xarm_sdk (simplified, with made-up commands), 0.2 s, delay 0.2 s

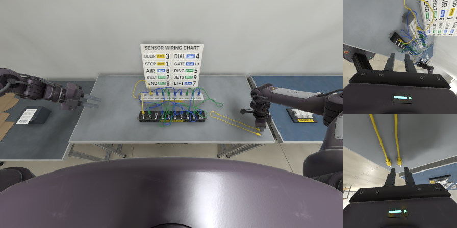R 402 -567 46, -26 -52 -82, 89 -45 0, 24. L 446 365 248, 22 -65 -72, 55 -53 65, 28. Base. Head 0 60. Camera 121 1 709, 49 0 -87, 0 -100 0
right.set_servo_cartesian([402.1, -567.0, 46.0, -179.9, 35.3, 63.5])
right.set_gripper_position(189)
left.set_servo_cartesian([446.0, 365.2, 247.7, 138.2, 13.9, 33.6])
left.set_gripper_position(214)
base.move(0.0, 0.0, 0.0)
head.move(0.1, 60.2)

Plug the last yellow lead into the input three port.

right.set_servo_cartesian([403.1, -567.1, 18.0, -180.0, 35.2, 63.4])
left.set_servo_cartesian([446.9, 365.1, 247.4, 138.2, 13.9, 33.6])
base.move(0.2, -0.1, 0.0)
head.move(0.0, 60.2)
